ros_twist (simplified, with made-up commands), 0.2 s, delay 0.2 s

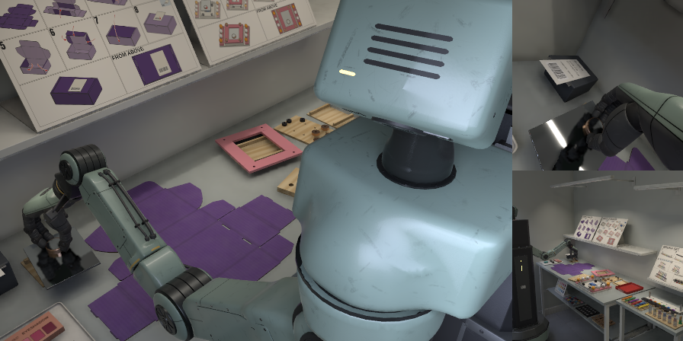R 161 -750 868, 1 -1 -100, 40 -91 1, 33, tips 20 31 148, 30 83 149, 8 84 149, -14 50 69. Base. Camera 385 174 1623, -56 -61 -57, -73 68 -2

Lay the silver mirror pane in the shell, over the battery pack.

twist: {linear: {x: -0.063, y: 0.032, z: 0.015}, angular: {x: 0.00, y: 0.01, z: -0.69}}
gripper: {position: 0.019}
thumb: {thumb_x: 0.000, thumb_y: 0.000, thumb_z: 0.000}
index: {index_x: 0.000, index_y: 0.000, index_z: 0.000}
middle: {middle_x: 0.000, middle_y: 0.000, middle_z: 0.000}
ring: {ring_x: 0.000, ring_y: 0.009, ring_z: -0.003}
cmd_vel: {linear: {x: 0.000, y: 0.000}, angular: {z: 0.00}}
